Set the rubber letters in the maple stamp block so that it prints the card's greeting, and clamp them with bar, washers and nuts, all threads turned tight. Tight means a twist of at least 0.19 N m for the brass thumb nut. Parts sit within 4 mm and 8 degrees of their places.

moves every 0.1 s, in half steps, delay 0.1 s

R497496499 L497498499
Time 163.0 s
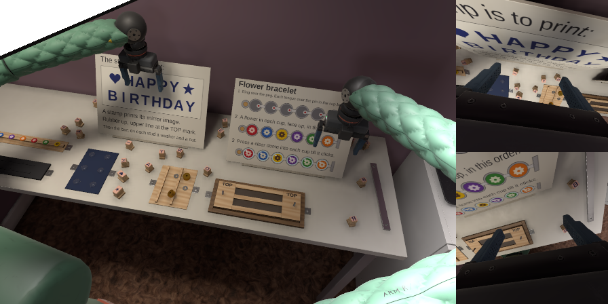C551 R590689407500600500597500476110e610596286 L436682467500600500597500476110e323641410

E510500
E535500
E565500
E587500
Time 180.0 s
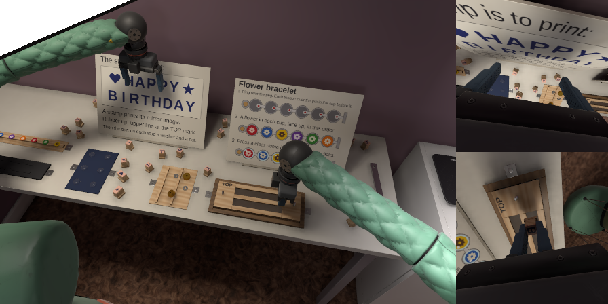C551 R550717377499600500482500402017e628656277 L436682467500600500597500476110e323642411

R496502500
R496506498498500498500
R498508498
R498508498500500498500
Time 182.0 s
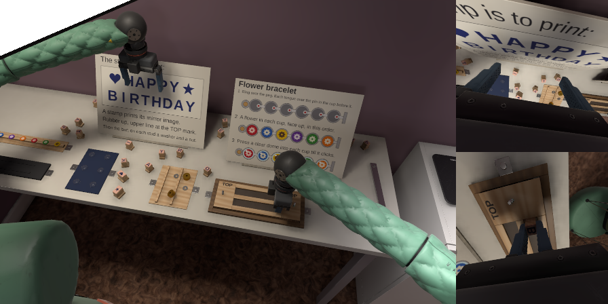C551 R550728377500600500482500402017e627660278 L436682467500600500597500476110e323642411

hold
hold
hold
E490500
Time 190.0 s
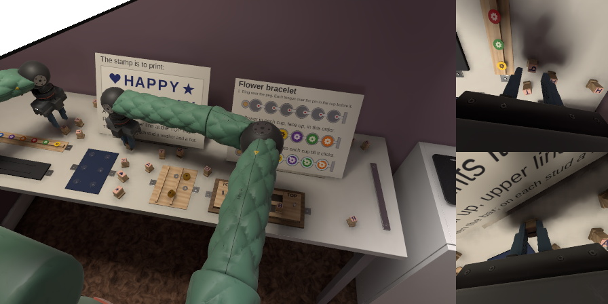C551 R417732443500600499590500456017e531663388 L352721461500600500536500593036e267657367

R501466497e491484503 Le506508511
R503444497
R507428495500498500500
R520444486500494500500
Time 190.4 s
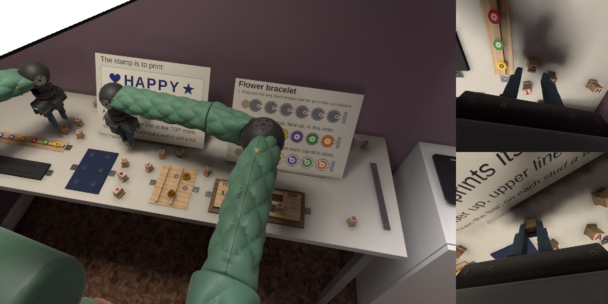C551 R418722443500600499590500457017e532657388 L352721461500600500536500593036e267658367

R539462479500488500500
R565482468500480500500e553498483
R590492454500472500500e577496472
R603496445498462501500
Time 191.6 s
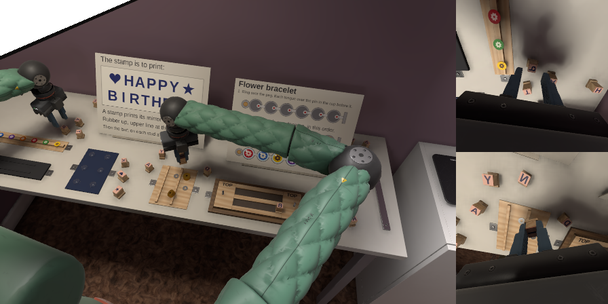C551 R479717411500600500590500544017e591655352 L352721461500600500536500593036e267658367

R613496442497450499500e580500409 Le507508512
R613498442499450498500e576502404
R612494444500450500500e572504399
R613500442500448500500e567506392
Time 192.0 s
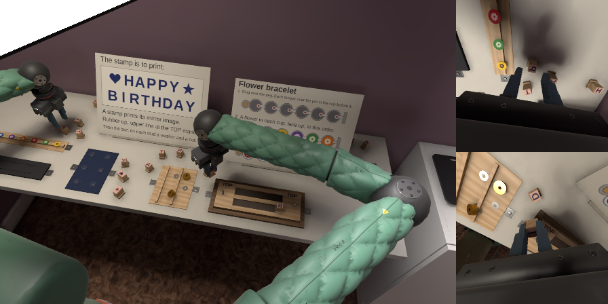C551 R501717401501600500571499571017e608655329 L352721461500600500536500593036e267658367

R615498441500448500500
R613498442499452498500
R611496442499454498500
R603498445500460500500e539506390
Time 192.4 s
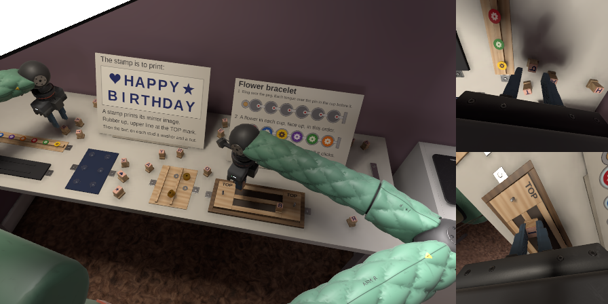C551 R528717386501600500536499593017e622656302 L352721461500600500536500593036e267658367

R589500453500468500500e529498404
R566502465499478498500e517504436
R547510477499486498500e510510458
R524524489
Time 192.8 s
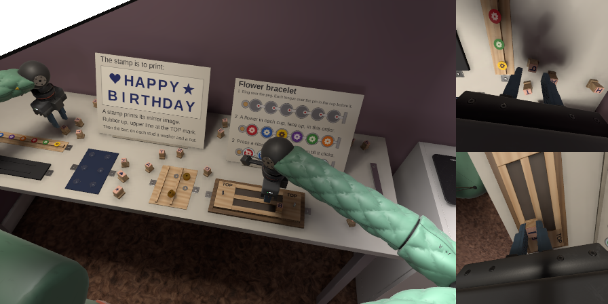C551 R543718379501600500518500598017e626656284 L352721461500600500536500593036e267658367

R507536495500498500500
R499532498
R499522498
R499510498
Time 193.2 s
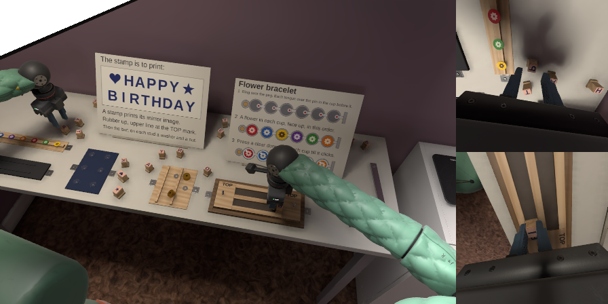C551 R544725378501600500518500598017e627659283 L352721461500600500536500593036e267658367

hold
hold
hold
hold
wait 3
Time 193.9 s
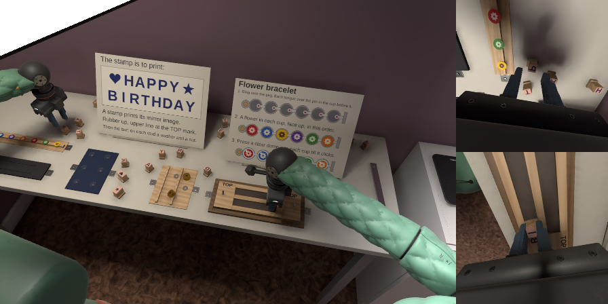C551 R544726378501600500518500598017e626659284 L352721461500600500536500593036e267658367

R504500499
R508504497
R507508495
R503510497
R503508497
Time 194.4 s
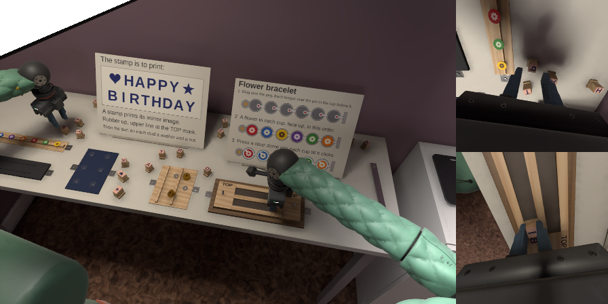C551 R545728378501600500518500598017e627660283 L352721461500600500536500593036e267658367

R503508497
R503502497
hold
hold
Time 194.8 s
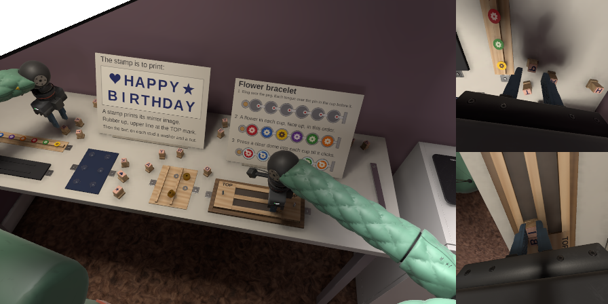C551 R545729378501600500518500598017e627660282 L352721461500600500536500593036e267658367

hold
hold
R501498497500500500519
hold
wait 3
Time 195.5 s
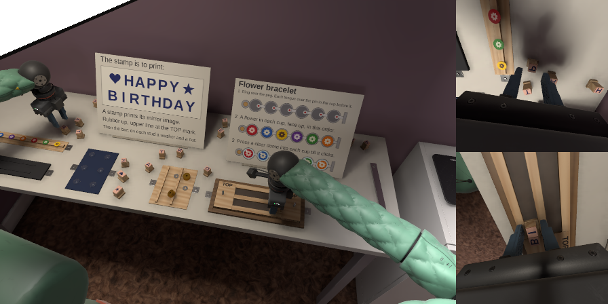C551 R545729378501600500518500598036e627660282 L352721461500600500536500593036e267658367

hold
R499490498
R499478498
R504466499
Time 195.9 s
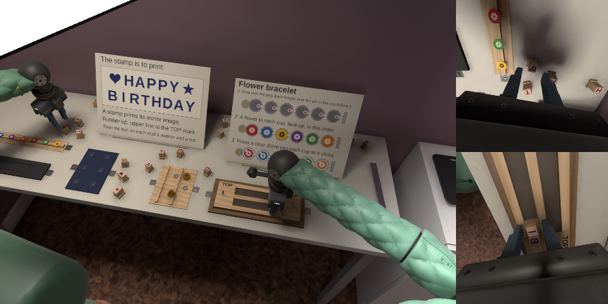C551 R545726378501600500518500598036e627660282 L352721461500600500536500593036e267658367

R508460497
R523468494500496500500
R546484492500492500500e504492471
R576494487500490500500e507498450
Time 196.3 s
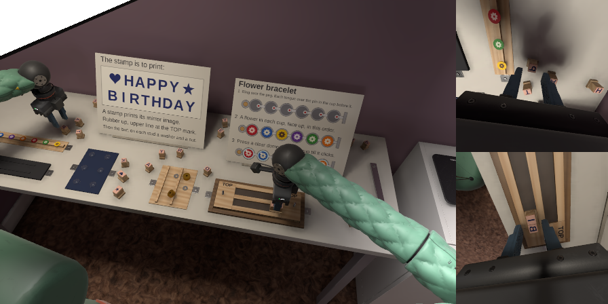C551 R553721377501600500514500599036e628658277 L352721461500600500536500593036e267658367

R602498482500486500500e508500429
R615500477501480502500
R623498476501476502500
R626498477500476500500
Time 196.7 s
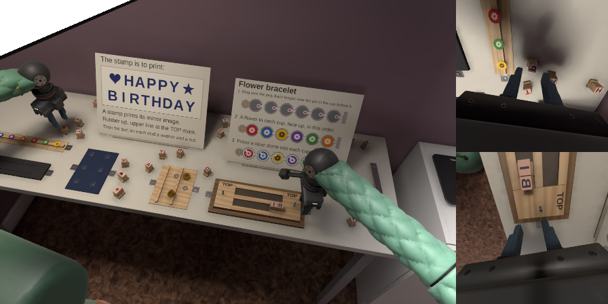C551 R575721373500600500501500600036e629658259 L352721461500600500536500593036e267658367

R624500478500476500500
R617498481500480500500
R606496483499484498500
R580498486499488498500
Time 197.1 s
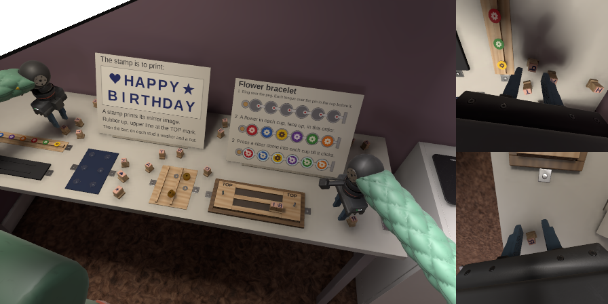C551 R602721368499600500484500599036e628659245 L352721461500600500536500593036e267658367

R550502490500492500500
R526502495502496499500
R509500497
hold
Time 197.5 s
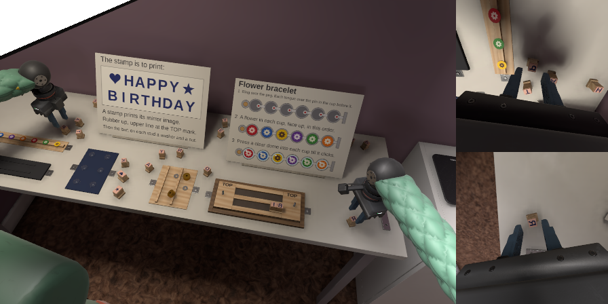C551 R608722367499600500482500598036e628659242 L352721461500600500536500593036e267658368

R497496499
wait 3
R497496499
hold
R497496499
hold
hold
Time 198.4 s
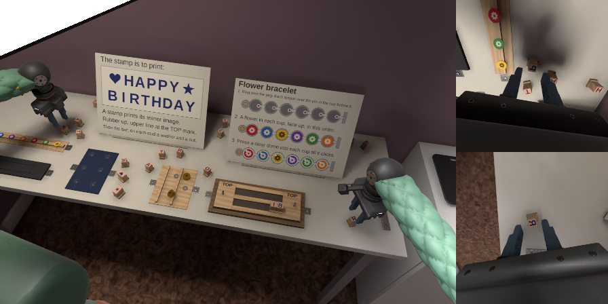C551 R607722367499600500482500598036e628659242 L352721461500600500536500593036e267658367

R499506498
R499518498
R500532500500498500500
R500542500
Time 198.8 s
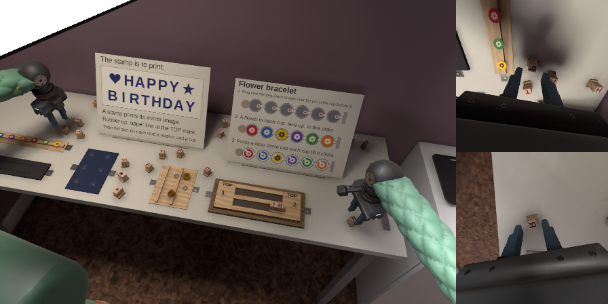C551 R607726368499600500481500598036e628660243 L352721461500600500536500593036e267658367

R499538498500498500500
R499524498
R499508498
hold
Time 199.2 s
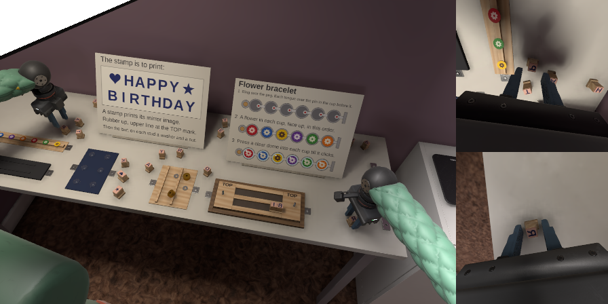C551 R608732368499600500480500598036e628661244 L352721461500600500536500593036e267658367

hold
R499498498500500500464
hold
hold
hold
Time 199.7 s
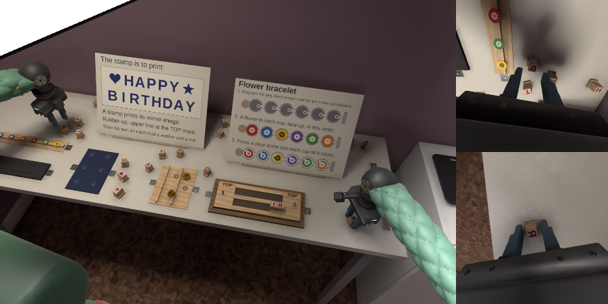C551 R608732368499600500480500598017e628661243 L352721461500600500536500593036e267658367

hold
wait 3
R497484499
R497468499
R499444498
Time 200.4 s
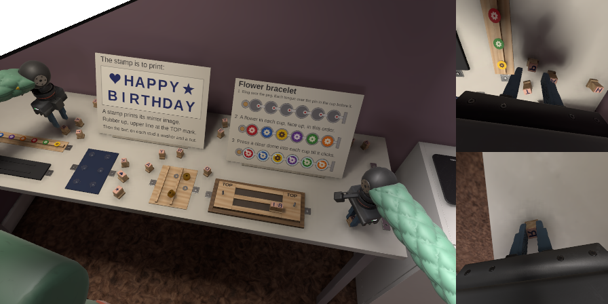C551 R607730368499600500480500598017e628660243 L352721461500600500536500593036e267658367

R496430499
R479440501500502500500
R462460506500504500500e503490526 Le506502511
R435478509500508500500
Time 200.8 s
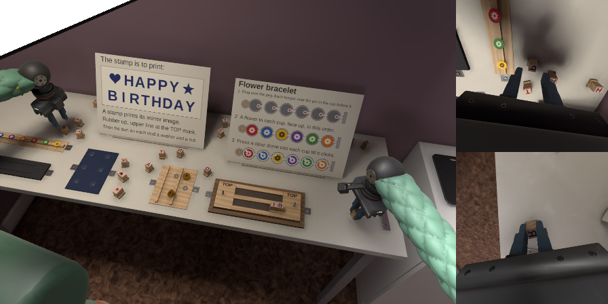C551 R604718368499600500482500598017e628659244 L352721461500600500536500593036e267658367

R409490514500512500500
R391498516500516500500
R381498518500520500500
R376498517498522501500
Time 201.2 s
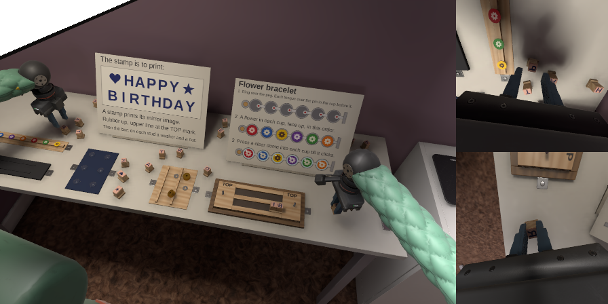C551 R585717372500600500491500600017e629659255 L352721461500600500536500593036e267658368

R376496517499524503500
R381496518501522502500
R382498515500520500500
R392498514500516500500
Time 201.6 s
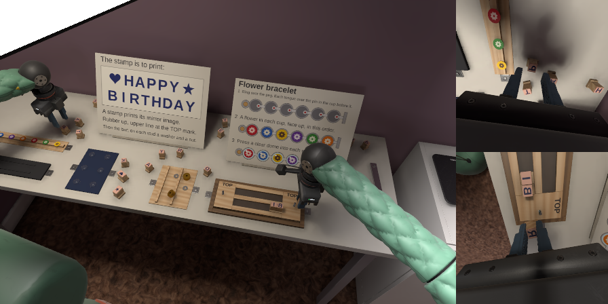C551 R558717376500600500508500600017e628660273 L352721461500600500536500593036e267658367

R403498514501512502500
R431502508501508502500
R456508503500506500500
R479524501
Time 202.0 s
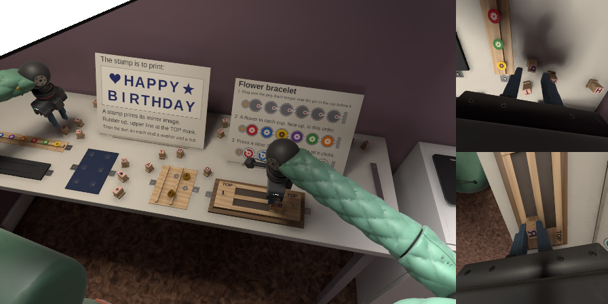C551 R540718379500600500517500599017e626662287 L352721461500600500536500593036e267658367

R496536499
R501534497501500502500e500464513
R503522497e498458511
hold
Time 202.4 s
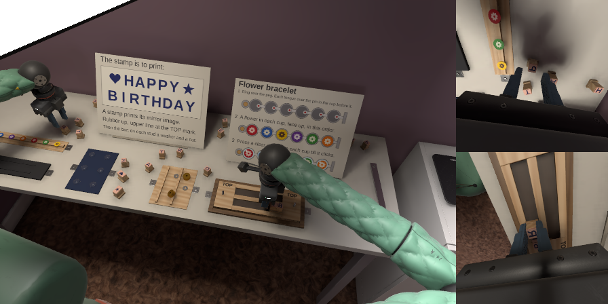C551 R538725379500600500517500598017e626659288 L352721461500600500536500593036e267659367

R501500497
hold
hold
hold
hold
